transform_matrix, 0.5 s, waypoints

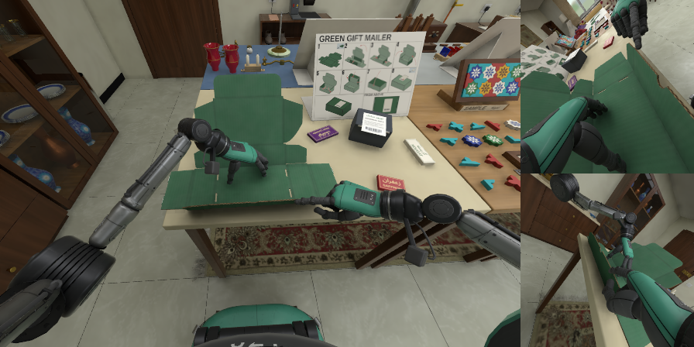R 361 -184 833, 17 29 -94, 48 81 34, 0, tips 33 78 94, 33 126 113, 6 40 64, -10 37 59, -22 38 54. L 508 15 816, 2 -2 -100, -25 97 -2, 94, tips 15 7 124, 21 -101 125, 4 -102 125, -13 -102 122, -28 -101 104. Base. Head -3 43. Camera 136 -3 1282, 63 -4 -77, -5 -100 1
right matrix: -0.860 0.481 0.173 0.361 0.511 0.810 0.288 -0.184 -0.002 0.336 -0.942 0.833; gripper: 0.000; thumb: 0.033 0.078 0.094; index: 0.033 0.126 0.113; middle: 0.006 0.040 0.064; ring: -0.010 0.037 0.059; little: -0.022 0.038 0.054
left matrix: -0.968 -0.250 0.020 0.508 -0.250 0.968 -0.015 0.015 -0.015 -0.020 -1.000 0.816; gripper: 0.094; thumb: 0.015 0.007 0.124; index: 0.021 -0.101 0.125; middle: 0.004 -0.102 0.125; ring: -0.013 -0.102 0.122; little: -0.028 -0.101 0.104
base: 0.000 0.000 0.000
head: -0.052 0.752

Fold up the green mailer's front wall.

right matrix: -0.857 0.491 0.155 0.362 0.515 0.813 0.271 -0.188 0.007 0.312 -0.950 0.827; index: 0.026 0.099 0.125
left matrix: -0.969 -0.247 -0.001 0.506 -0.247 0.969 0.009 0.016 -0.001 0.009 -1.000 0.804; gripper: 0.090; thumb: 0.017 0.005 0.125; index: 0.021 -0.101 0.126; middle: 0.005 -0.099 0.126; ring: -0.013 -0.101 0.122; little: -0.028 -0.100 0.105
head: -0.049 0.753
